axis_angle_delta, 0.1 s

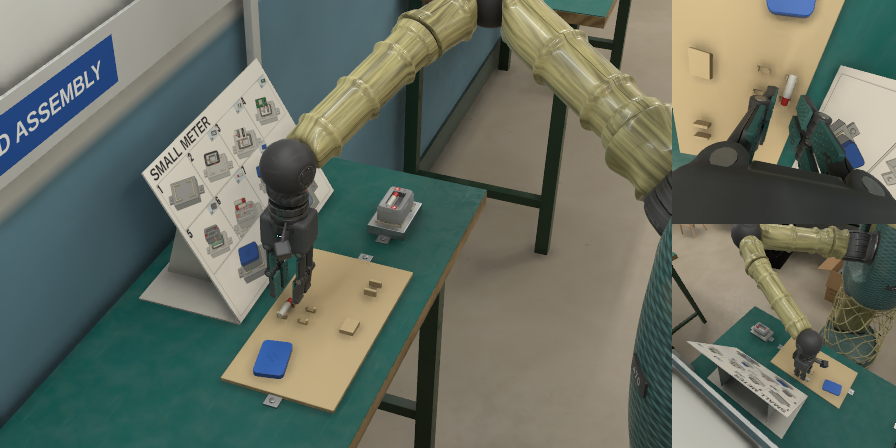R 667 -362 854, 2 -2 -100, 92 -40 3, 27. Camera 612 989 1936, -1 -81 -58, -100 2 -1

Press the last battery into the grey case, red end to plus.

position: 0.2 0.3 -0.2; rotation: 0.92 0.40 -0.05 1.4
